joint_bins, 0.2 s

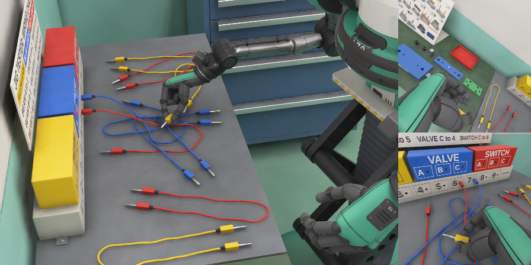R joints -24 19 16 124 9 -52 70, 414 -358 51, 46 33 -82, 57 -82 -2, 2, tips 14 34 124, 16 57 125, 6 45 63, -10 42 56, -22 42 51. L joints 53 112 -52 127 119 -35 63, 421 304 318, 14 -81 -57, -81 -42 40, 25, tips 15 -26 124, 21 -67 126, 4 -67 125, -12 -68 122, -27 -69 109. Torso joints 271. Base. Camera 804 769 939, -30 -72 -62, -91 41 -3

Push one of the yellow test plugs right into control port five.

162 112 95 116 66 97 175 0 128 128 128 128 128 128 128 128 128 128 128 128 128 128 128 128 128 128 129 128 128 129 68 128 128 128 128 128 128 128 128 128 128 128 128 128 128 128 128 128 128 128
